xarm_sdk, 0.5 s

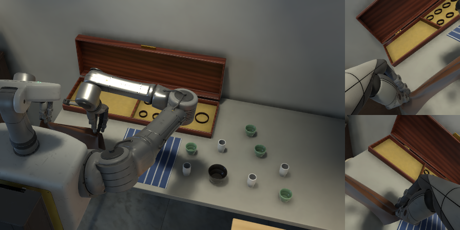R 469 10 146, -27 0 -96, 96 0 -27, 0, tips 17 42 134, 25 55 136, 6 54 134, -11 51 132. L 468 222 146, -27 -1 -96, -96 0 27, 0, tips 17 -41 135, 25 -53 135, 8 -55 135, -11 -51 132. Base. Camera -547 -536 1382, 68 16 -72, 24 -97 2
right.set_servo_cartesian([468.9, 9.7, 145.8, -164.5, 0.0, 90.0])
right.set_gripper_position(0)
right.move_thumb(17.2, 42.1, 134.1)
right.move_index(25.3, 54.6, 135.8)
right.move_middle(6.1, 54.4, 134.1)
right.move_ring(-11.1, 51.1, 131.6)
left.set_servo_cartesian([468.0, 222.1, 146.2, 164.5, -0.3, -89.7])
left.set_gripper_position(0)
left.move_thumb(17.0, -41.5, 135.0)
left.move_index(25.3, -53.3, 135.5)
left.move_middle(8.1, -55.3, 135.5)
left.move_ring(-11.0, -51.2, 131.6)
base.move(0.0, 0.0, 0.0)

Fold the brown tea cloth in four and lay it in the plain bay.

right.set_servo_cartesian([438.4, 9.4, 143.3, -154.1, 0.2, 90.4])
right.move_thumb(21.9, 78.8, 114.3)
right.move_index(19.3, 31.9, 124.6)
right.move_middle(5.9, 46.1, 130.0)
right.move_ring(-11.1, 51.9, 131.6)
left.set_servo_cartesian([437.4, 221.7, 143.7, 154.5, 0.0, -90.1])
left.move_thumb(21.9, -81.1, 114.0)
left.move_index(18.9, -31.1, 124.6)
left.move_middle(5.7, -43.2, 128.7)
base.move(-0.2, 0.1, 0.0)
